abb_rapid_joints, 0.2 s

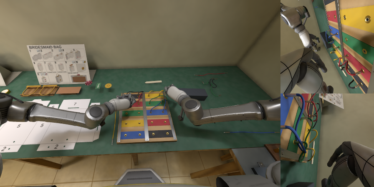R joints 51 67 -95 123 -32 -62 60, 600 -240 106, 73 -38 -57, 58 78 23, 20, tips 16 26 122, 17 76 124, 7 47 80, -11 43 71. L joints 56 57 -99 124 -42 -44 35, 551 64 123, 92 -6 -37, 7 100 0, 23, tips 15 -24 123, 17 -78 124, 6 -47 80, -11 -43 71. Torso joints 732. Base. Head -2 49. Camera 133 -4 628, 66 -3 -75, -4 -100 0
T_ROB_R: MoveAbsJ [50.9,66.9,-95.3,122.5,-32.4,-62.2,59.9], vmax, fine, tool0;
T_ROB_R: g_MoveTo 19.6;
T_ROB_R: Set_thumb [15.6,25.5,121.8];
T_ROB_R: Set_index [17.1,75.9,123.6];
T_ROB_R: Set_middle [6.7,46.8,80.2];
T_ROB_R: Set_ring [-10.9,43.3,71.0];
T_ROB_L: MoveAbsJ [56.5,56.9,-99.4,123.5,-41.6,-43.8,34.5], vmax, fine, tool0;
T_ROB_L: g_MoveTo 22.5;
T_ROB_L: Set_thumb [15.3,-23.9,122.6];
T_ROB_L: Set_index [17.4,-78.2,123.8];
T_ROB_L: Set_middle [6.3,-47.0,79.8];
T_ROB_L: Set_ring [-10.8,-43.1,70.9];
Set_torso [732.0];
Set_base [0.0,0.0,0.0];
Set_head [-2.3,48.6];

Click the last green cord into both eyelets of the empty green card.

T_ROB_R: MoveAbsJ [49.9,66.6,-91.5,119.1,-28.1,-63.5,64.7], vmax, fine, tool0;
T_ROB_R: g_MoveTo 20.0;
T_ROB_R: Set_thumb [15.5,25.5,121.8];
T_ROB_R: Set_index [17.0,75.6,123.6];
T_ROB_R: Set_middle [6.7,46.8,80.3];
T_ROB_R: Set_ring [-10.9,43.7,70.2];
T_ROB_L: MoveAbsJ [56.5,56.7,-99.3,123.4,-41.5,-43.9,34.4], vmax, fine, tool0;
T_ROB_L: g_MoveTo 22.4;
T_ROB_L: Set_thumb [15.6,-23.8,122.6];
T_ROB_L: Set_index [17.4,-78.3,123.8];
T_ROB_L: Set_middle [6.3,-47.0,79.9];
T_ROB_L: Set_ring [-10.8,-43.1,71.0];
